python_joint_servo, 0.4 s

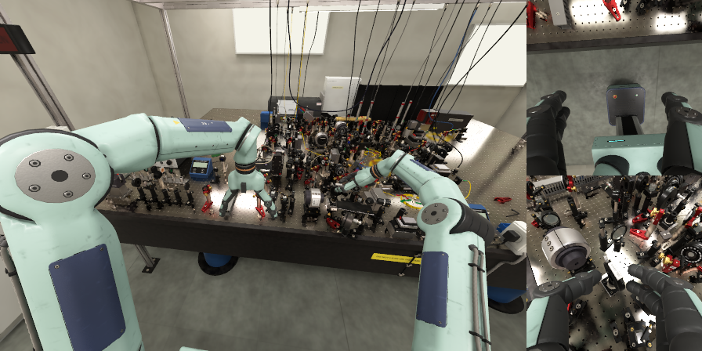R joints 16 54 10 45 -9 73 -3, 851 -290 1039, 38 52 -76, 80 -59 0, 42, tips 0 -33 176, 15 32 177, -15 32 177. L joints -24 19 0 98 -44 86 96, 518 121 1147, 0 0 -100, 0 -100 0, 152, tips 0 92 177, 15 -91 178, -15 -91 178. Torso joints 522. Camera 58 11 1626, 82 10 -57, 12 -99 0
right.servo_j([0.285, 0.944, 0.167, 0.790, -0.160, 1.267, -0.060])
right.gripper.move(0.042)
right.move_thumb(0.000, -0.033, 0.176)
right.move_index(0.015, 0.032, 0.177)
right.move_middle(-0.015, 0.032, 0.177)
left.servo_j([-0.415, 0.328, -0.008, 1.711, -0.770, 1.500, 1.671])
left.gripper.move(0.152)
left.move_thumb(0.000, 0.092, 0.177)
left.move_index(0.015, -0.091, 0.178)
left.move_middle(-0.015, -0.091, 0.178)
torso.move(0.522)

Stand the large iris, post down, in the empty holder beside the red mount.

right.servo_j([0.292, 0.950, 0.171, 0.810, -0.149, 1.239, -0.062])
right.gripper.move(0.049)
right.move_thumb(0.000, -0.036, 0.176)
right.move_index(0.015, 0.035, 0.178)
right.move_middle(-0.015, 0.035, 0.178)
